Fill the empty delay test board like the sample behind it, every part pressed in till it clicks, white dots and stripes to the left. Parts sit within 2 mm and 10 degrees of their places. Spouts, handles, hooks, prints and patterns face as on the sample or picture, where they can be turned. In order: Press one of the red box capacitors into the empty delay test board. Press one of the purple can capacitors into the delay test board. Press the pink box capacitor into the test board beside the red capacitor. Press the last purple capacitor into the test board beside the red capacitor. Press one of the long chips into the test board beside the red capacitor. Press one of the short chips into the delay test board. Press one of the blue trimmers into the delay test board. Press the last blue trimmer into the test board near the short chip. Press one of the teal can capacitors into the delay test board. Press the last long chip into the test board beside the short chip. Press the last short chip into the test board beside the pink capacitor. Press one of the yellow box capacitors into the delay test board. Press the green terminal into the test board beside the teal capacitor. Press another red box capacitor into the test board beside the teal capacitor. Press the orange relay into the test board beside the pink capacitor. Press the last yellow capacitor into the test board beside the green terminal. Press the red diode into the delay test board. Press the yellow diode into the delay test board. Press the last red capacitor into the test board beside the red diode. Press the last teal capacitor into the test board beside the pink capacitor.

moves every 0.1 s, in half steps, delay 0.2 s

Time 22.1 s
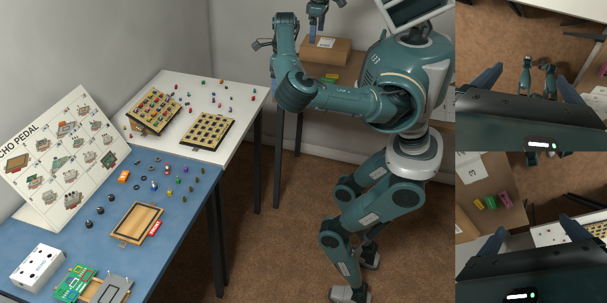C540 R577668612499600500459500409110e638625653 L535676533499600500541501591110e535633460

hold
R500496500 L500496500
R500482500e500482500 L500482500e500482500
R500466500e500464500 L500466500e500464500
R500454500e500454500 L500454500e500454500
R500448500e500454498 L500448500e500454502
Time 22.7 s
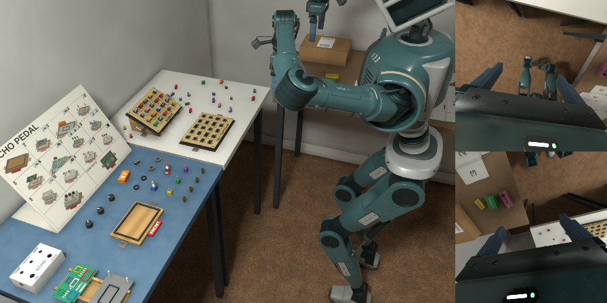C540 R577664612499600500459500409110e638621653 L535672533499600500541501591110e535629460

R500448500e500456498 L500450500e500456502
R500456500e500458500 L500456500e500458500
R500460500e500460500 L500460500e500458500
R500462500e500460500 L500460500e500460500
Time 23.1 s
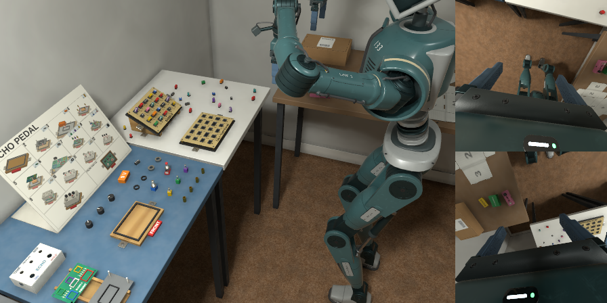C540 R577653612499600500459500409110e638611653 L535662533499600500541501591110e535620461

R500466500e500462500 L500466500e500462500
R500478500e500468502 L500478500e498470498
hold
hold
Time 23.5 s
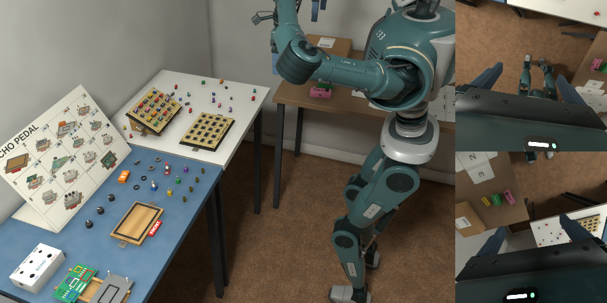C540 R577646612499600500459500409110e638603653 L535654533499600500541501591110e535612460

hold
L500498500
hold
B503500503
B513498514
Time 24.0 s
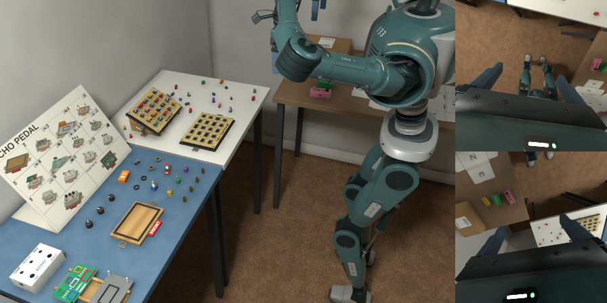C540 R577646612499600500459500409110e638603653 L535655533499600500541501591110e535612460

B528497530
B543496545
B553496555
B557495559
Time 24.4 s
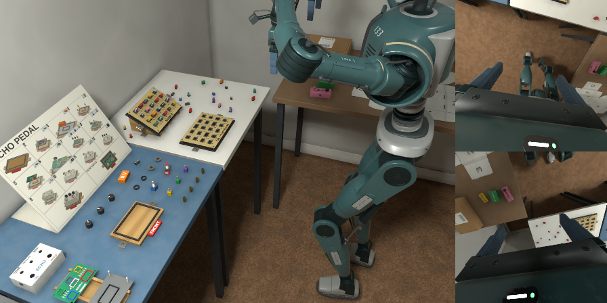C540 R570645612499600500463500407110e628603656 L531654532499600500538501593110e533612459

B556495558
B550496552
B539497541
B524498527
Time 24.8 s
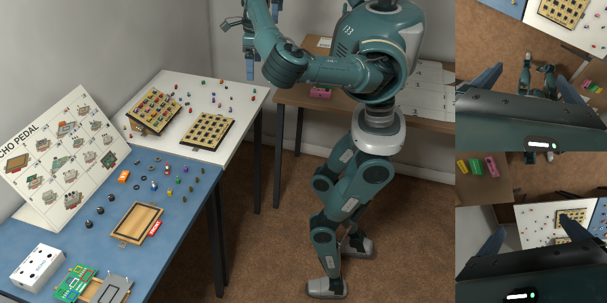C540 R531646610499600500481500402110e576603664 L508655523500600499519501598110e524612451

B510498513
B509496511
B520490523
B535485541
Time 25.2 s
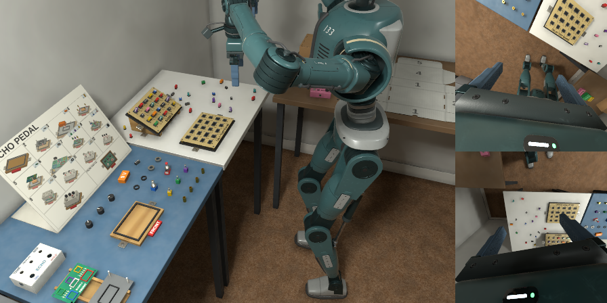C540 R517646606499600500488500401110e562603664 L501655518500600500512501599110e523612449

B547481554
B553478560
B553478561
B547480556
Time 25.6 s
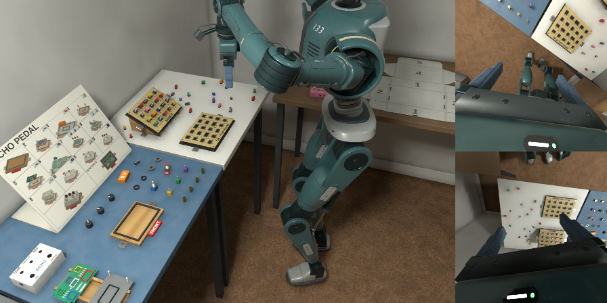C540 R495646604499600500501500400110e528603666 L490655514500600499499501600110e520612448

B539484546
B526489530
B512495514
hold
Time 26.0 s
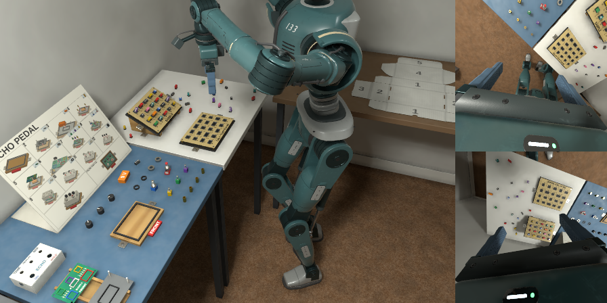C540 R469646597500600500516500401110e495603664 L477655507500600499484501599110e518612446

hold
hold
hold
hold
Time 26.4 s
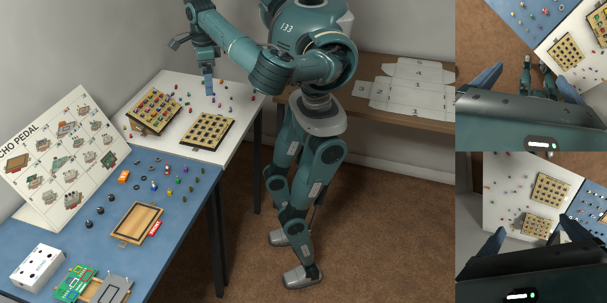C540 R468646596499600500517500402110e494603664 L478654507500600499483501598110e518612446

hold
hold
R496522502500516500460 L499500486500496500500
R489548505500532500460 L499502470500492500500
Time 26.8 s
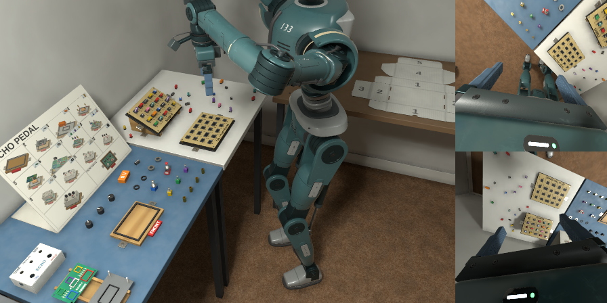C540 R468646596499600500517500401110e494603664 L477654507500600499483501599110e518612446

R485570507500546500460 L502504452500486500500
R483582506500554500460 L506504440500484500500
R481588508500558500460e492520503 L514502433500482500500
R481590508500558500460 L523502430500480500500
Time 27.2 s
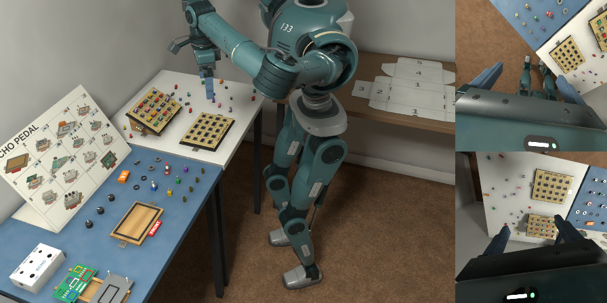C540 R465657597499600500491499400082e493608665 L478655499500600499475501597110e524614441

R483592508500558500460 L535502429500478500500
R483592508500558500460 L549504430498478500500
R481592508500558500468 L563504432498478500500
R481592508500558502500e483524492 L574502435500478500500
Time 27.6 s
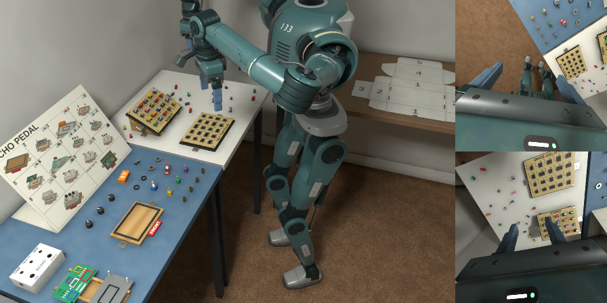C540 R461677598500600500450500413046e490613666 L484656484500600500461500592110e537619433

R481590508500558502500e483522490 L580502441500480500500
R481590508500558502500 L577504449500482498500
R481592508500558500500e479546492 L564502460500486498500
R481594506500558500500e478556494 L549502470498490498500
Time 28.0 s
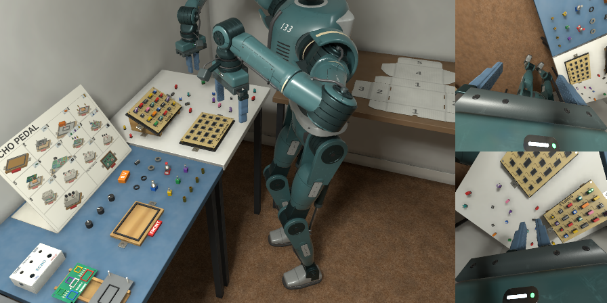C540 R457696600500600499418500442019e486619664 L500656471499600499447500585110e557628427

R481592506500558502500 L528500484
R481592508500558502500 L511500495
R483588506498558502500e487552491 L500500500500500500500
R486582505498556502500e489556491
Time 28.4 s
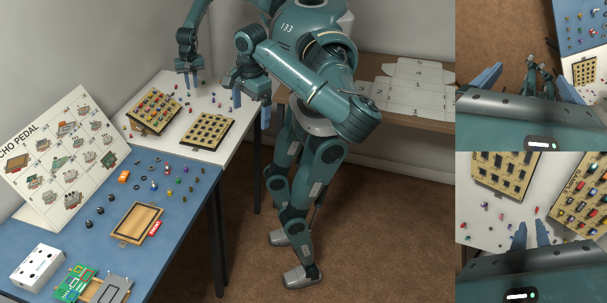C540 R453716601500600500402500482019e481630661 L509657466500600499442501581110e564631426

R487568505500550502500e491546491
R491552505500540500500
R496528502500522500500
R498508500
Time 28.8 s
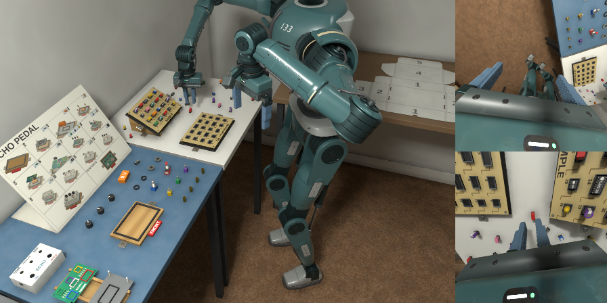C540 R450733603499600500402499521019e479640659 L509657466500600499442501581110e564631426

hold
R500500500
R498502500
R498512498498500500500
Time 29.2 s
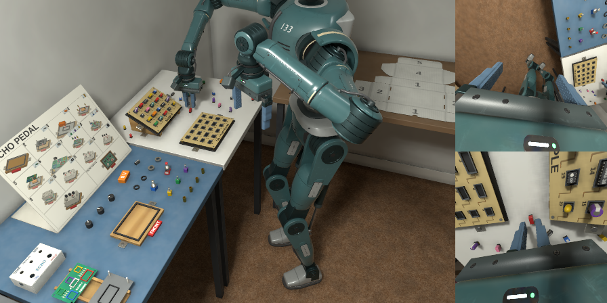C540 R450735603499600500404499527019e479641659 L509657466500600499442501581110e564631426

R498524498496502500500
R500526498
R500520498
hold
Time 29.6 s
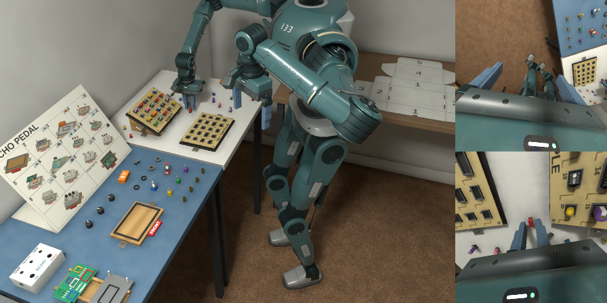C540 R449739603499600498404500528019e479642658 L509657466500600499442501581110e564631426

hold
hold
R500500500500500500481
hold
hold
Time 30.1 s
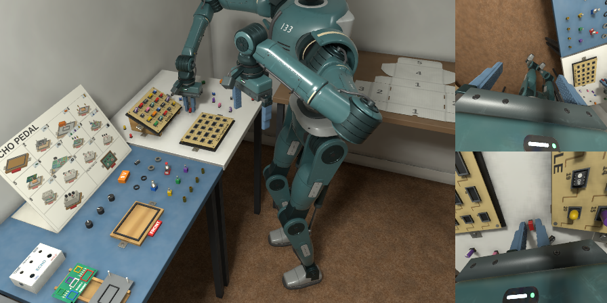C540 R449740603499600498404500528019e478644658 L509657466500600499442501581110e564631426

hold
hold
hold
R501494490
R503480472500502500500
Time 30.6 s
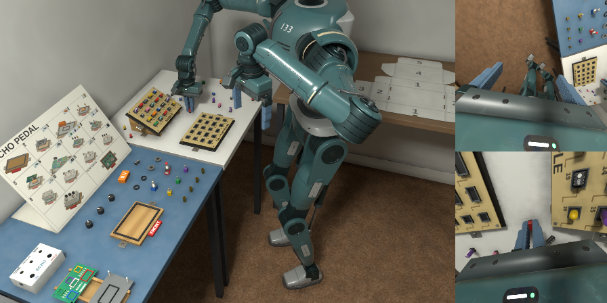C540 R449740603499600498404500528007e478644658 L509657466500600499442501581110e564631426

R505470448500504500500
R509470427500506500500
R510474411502506500500e468488437
R509478404500506500500
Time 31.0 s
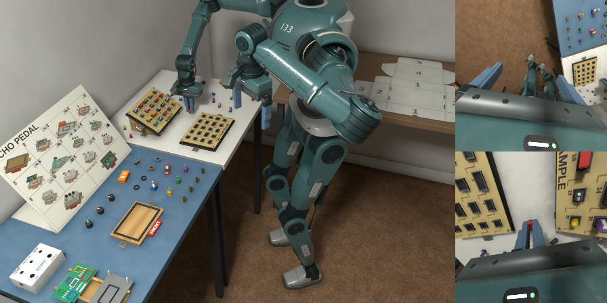C540 R450735593499600498405500531007e475642652 L509657466500600499442501581110e564631426

R509482404500506500500
R511484409500506500500
R510490419
R508498432498504500500
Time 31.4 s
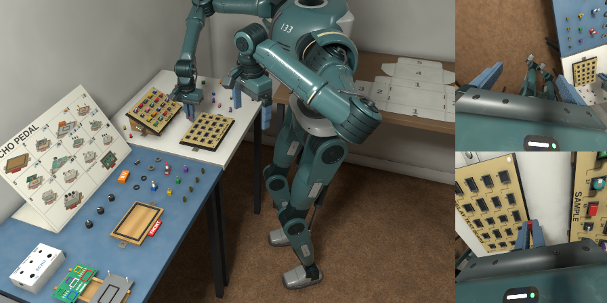C540 R452731573499600499406499535007e469642636 L509657466500600499442501581110e563631426

R506504458
R502502482
hold
hold
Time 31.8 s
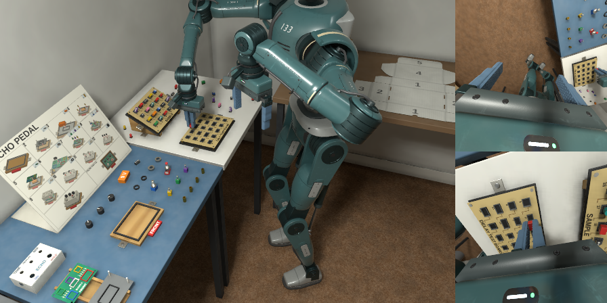C540 R453731563499600498407500537007e467643628 L509657466500600499442501581110e563631426

hold
R500512500502500500500
R502524500
R502524500502502500500
R500518500
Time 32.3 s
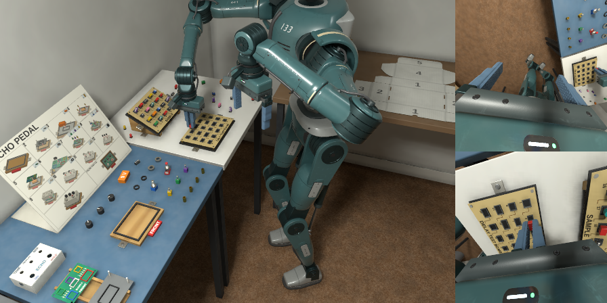C540 R453732563499600499407500536007e467644628 L509657466500600499442501581110e563631426

R498518500
R500522500
R500528502
R500532502
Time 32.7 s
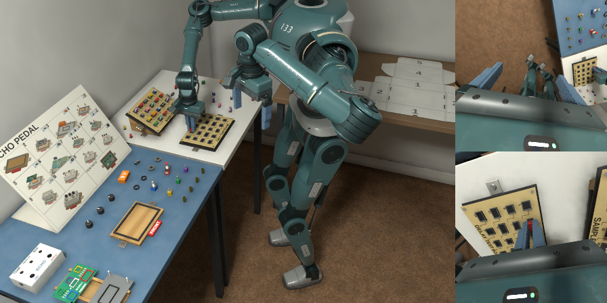C540 R453736563499600500407499537007e467646626 L509657466500600499442501581110e563631426

R500518500
R500502502
R500498500
L500498500
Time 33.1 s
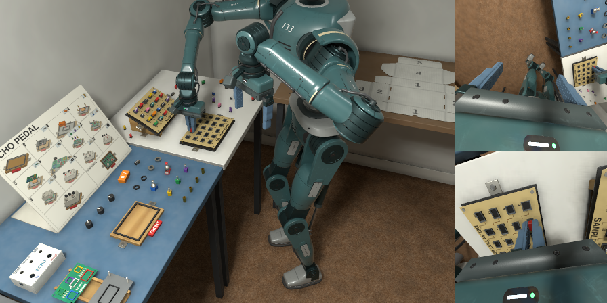C540 R453736563499600500407499537007e467646627 L509657466500600499442501581110e564632426

hold
hold
R500498500500500500512
hold
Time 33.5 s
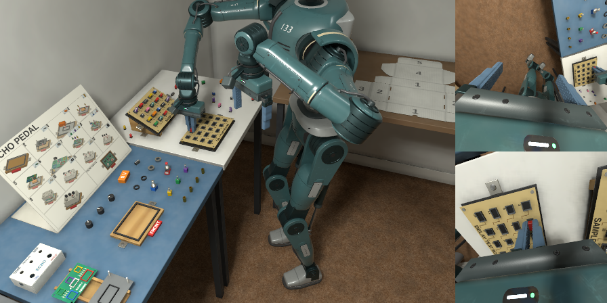C540 R453736563499600500407499537007e467646627 L509657466500600499442501581110e564632426

hold
hold
R500496500
R500480500e498482498
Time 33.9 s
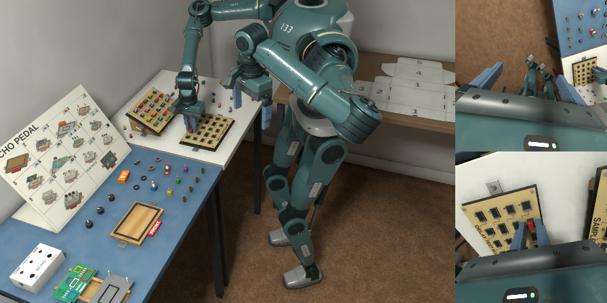C540 R453736563499600499407499537019e467646627 L509657466500600499442501581110e564632426

R500462502
R500444502
R500432502
R500434500
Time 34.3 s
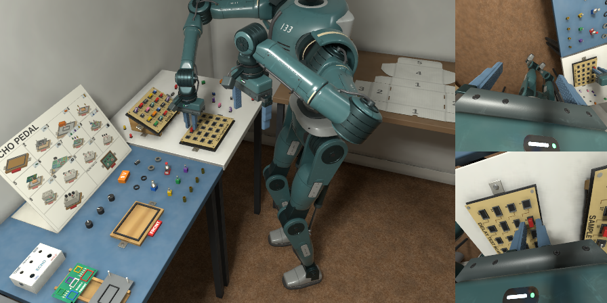C540 R453730563499600499407499537019e467641628 L509657466500600499442501581110e564632426

R500446500
R500468500
hold
hold
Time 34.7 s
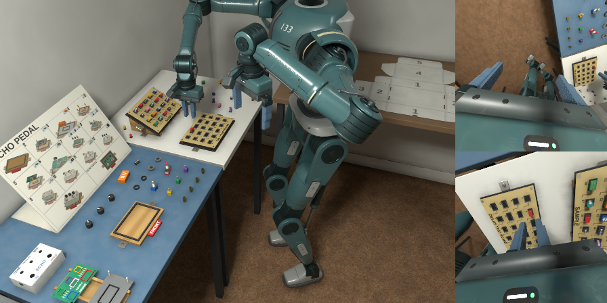C540 R453717563499600499407499537019e468635631 L509657466500600499442501581110e564632426

hold
B500502501
B499507504
B499514509
B499521513
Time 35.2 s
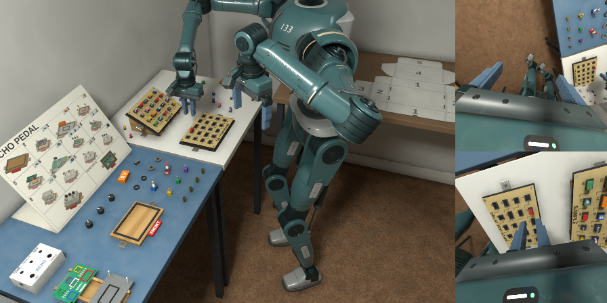C540 R454717562499600499407499537019e468635629 L509657466500600499442501581110e564631425

B499527517
R500500498 B499531520
B499533521
B499533522
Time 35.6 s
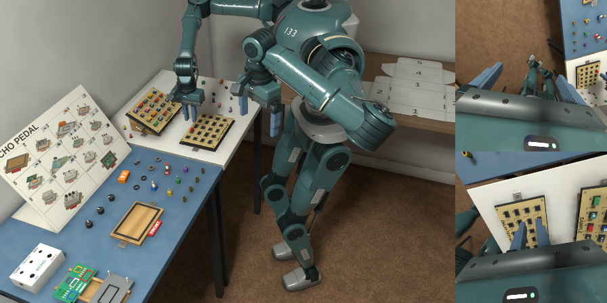C540 R456717548499600499406499533019e467635614 L515657454500600499438501579110e573631415

B498532521
B498529519
B499525516
B500519512
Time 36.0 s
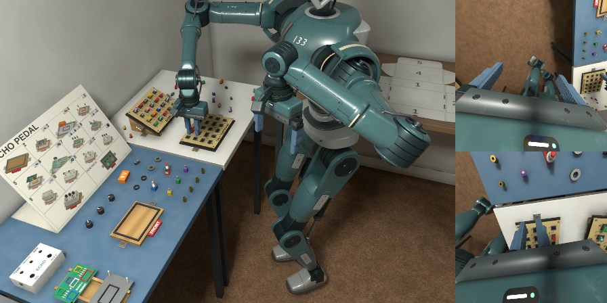C540 R460717527499600499404499527019e467635594 L525657437500600499434501575110e586632402

B500512508
hold
hold
hold
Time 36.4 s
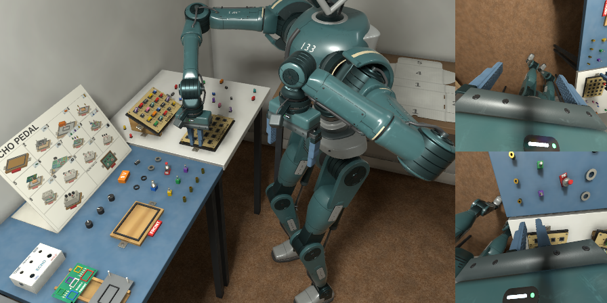C540 R463717516499600500403499524019e467635585 L531657428500600499431501572110e591632397

hold
hold
hold
hold
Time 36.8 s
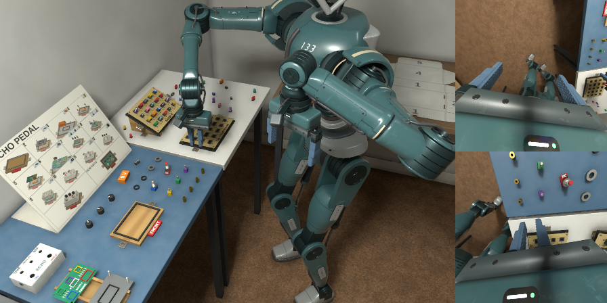C540 R463717517499600499403499524019e467635586 L531657429500600499431501573110e591632397

hold
R508504523
R516508548
R523510572
R528512587
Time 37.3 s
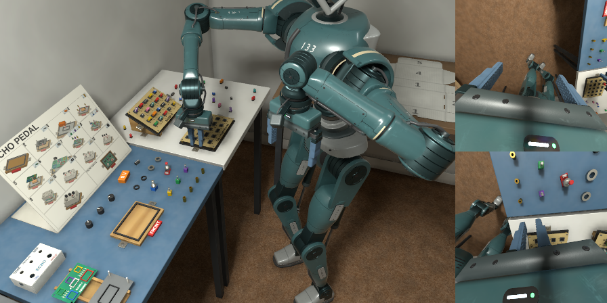C540 R464718520499600499403499524019e468635590 L531657429500600499431501573110e591632397

R529514593
R531516595500502500500
R533516597
R533516597502500500500e538498584
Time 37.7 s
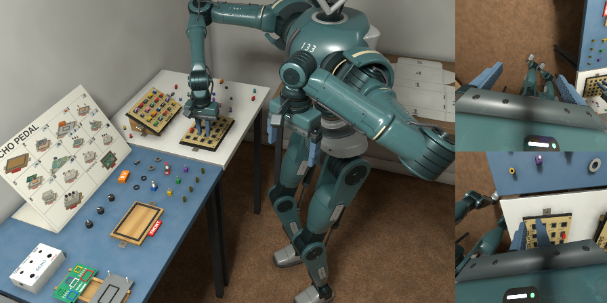C540 R470720538499600499403499524019e472635609 L531657429500600499431501573110e591632397

R531516597e546502585
R531516595e561522598
R533518597500502500500e575530599
R533518599e589530597 Le502498500
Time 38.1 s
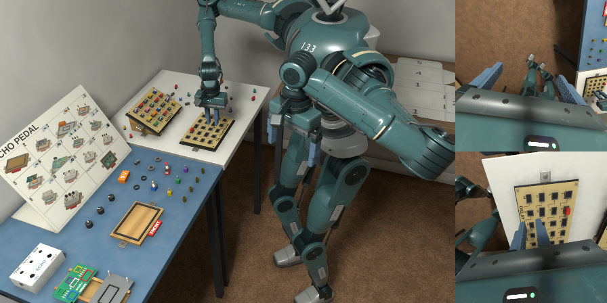C540 R477724559498600499403499524019e483637629 L531657429500600499431501573110e591632397

R533518597e598522587
R533520595e607520578
R531520593
R530518587
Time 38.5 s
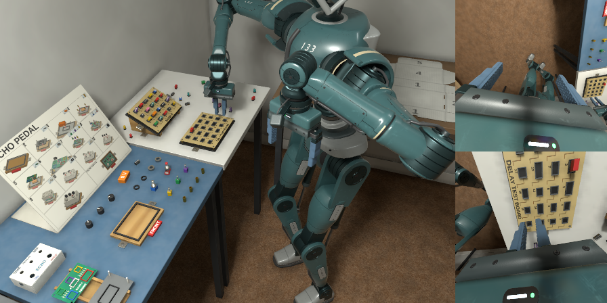C540 R485727579498600498403499525019e504642648 L531657429500600499431501573110e591631397

R525518573
R519518554
R509512529502502500500
hold
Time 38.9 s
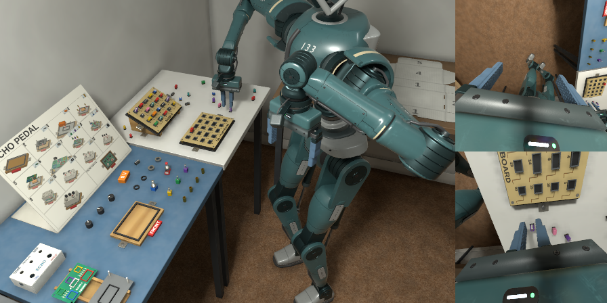C540 R490731596498600498403498525019e522643657 L531657429500600499431501573110e591631397

R500500500
hold
R500502502
R504512504500500498500
